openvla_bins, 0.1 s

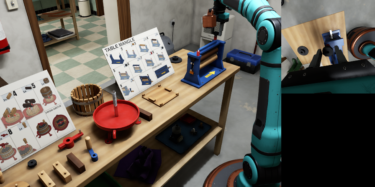R 451 -363 1487, 4 83 55, 69 38 -62, 43. Base. Camera 765, -4 -83 -55

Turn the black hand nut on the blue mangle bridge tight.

128 128 128 127 103 112 99 128 128 128
